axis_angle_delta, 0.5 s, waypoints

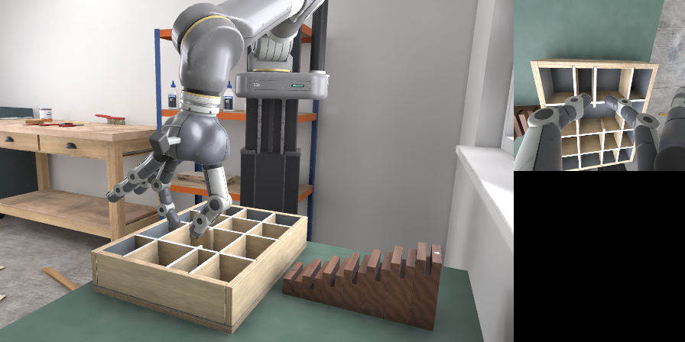R 765 -79 136, -4 -15 -99, -32 -94 16, 22, tips 0 -27 176, 30 123 158, 0 19 178, -30 124 158. Camera 1328 99 332, -98 -10 -19, -11 99 3

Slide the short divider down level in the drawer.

position: -4.0 0.4 9.9; rotation: 0.97 -0.24 0.01 7.1; gripper: 1.8; thumb: 0.0 0.4 0.0; index: 0.0 0.2 -0.2; middle: 0.0 0.0 0.0; ring: 0.0 0.1 -0.1
